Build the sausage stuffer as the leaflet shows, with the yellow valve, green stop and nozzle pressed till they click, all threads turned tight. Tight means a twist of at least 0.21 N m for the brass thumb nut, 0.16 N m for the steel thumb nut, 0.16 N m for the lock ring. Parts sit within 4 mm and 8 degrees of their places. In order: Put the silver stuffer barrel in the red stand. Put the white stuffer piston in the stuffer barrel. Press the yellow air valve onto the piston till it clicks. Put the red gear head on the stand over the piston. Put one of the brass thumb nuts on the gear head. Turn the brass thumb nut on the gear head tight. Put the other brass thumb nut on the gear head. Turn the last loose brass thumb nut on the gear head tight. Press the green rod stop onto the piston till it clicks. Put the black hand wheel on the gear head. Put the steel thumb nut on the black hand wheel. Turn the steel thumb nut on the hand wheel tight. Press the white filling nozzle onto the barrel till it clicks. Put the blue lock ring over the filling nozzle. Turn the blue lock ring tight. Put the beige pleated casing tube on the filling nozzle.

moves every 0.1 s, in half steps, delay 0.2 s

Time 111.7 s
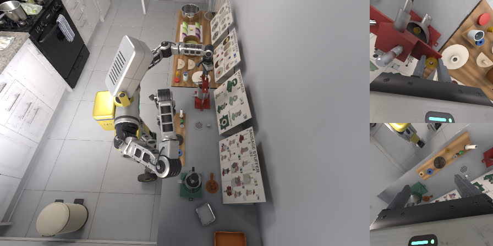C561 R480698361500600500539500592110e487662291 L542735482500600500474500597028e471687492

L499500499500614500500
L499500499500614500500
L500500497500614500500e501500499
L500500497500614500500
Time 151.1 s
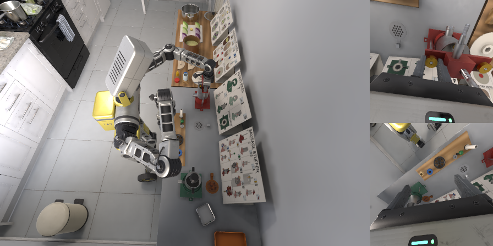C561 R480698361500600500539500592110e487662291 L541735448501600500523500597029e478685483

L497500497500614500500
L497500497500614500500e501500499
L497500497501614499500
L497500497501614499500
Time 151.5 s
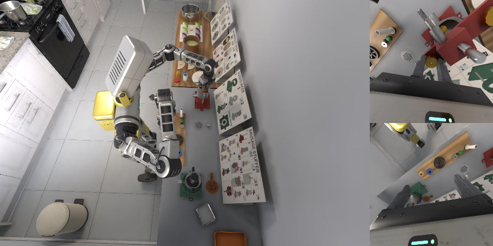C561 R480698361500600500539500592110e487662291 L541735448500600499588500547029e478686483

L497500497500614500500
L497500497500614500500e503498497
L497500497500614500500
L497500497500614500500
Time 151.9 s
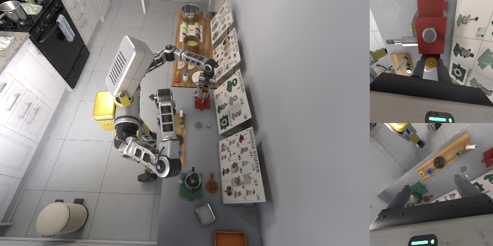C561 R480698361500600500539500592110e487662291 L541735448500600499589500454029e478686483

L497500497500616500500
L497500497500616500500e501498499
L496500499500610500500
L496500499501594501500
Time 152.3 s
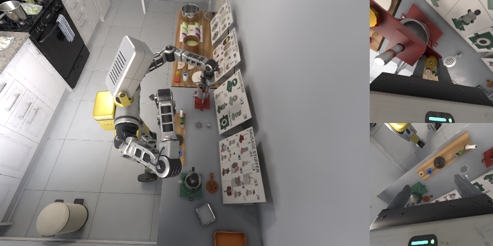C561 R480698361500600500539500592110e486662291 L541735448499600500533500406029e478687483

L496500499501574501500
L496500499500542500500
hold
hold
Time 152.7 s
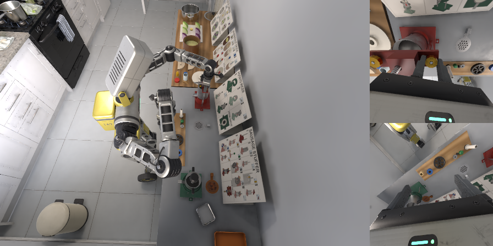C561 R480698361500600500539500592110e487662291 L541735448500600501469500405029e478688483

L499500499500500500500
hold
hold
hold
L500500500500500500500
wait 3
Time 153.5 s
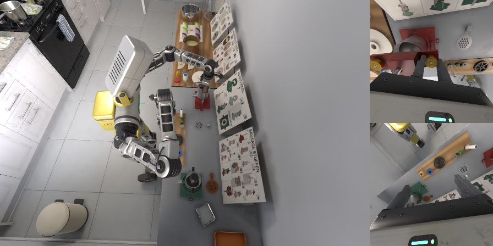C561 R480698361500600500539500592110e487662291 L541735448500600501467500406028e478688483

L500500500500500500510
L500500500500500500508
hold
L500496503501480501500
L499492504501452501500
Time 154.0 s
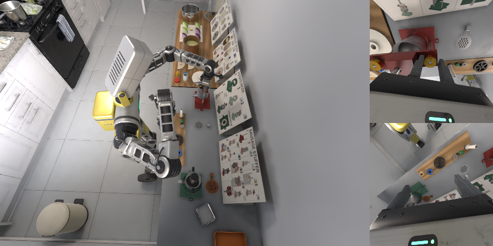C561 R480698360500600500539500592110e487662291 L541735448500600500467500406036e479688483

L497492503500422500500
L497494503499400499500
L500498500499390501500e496494502
L501500499499386501500
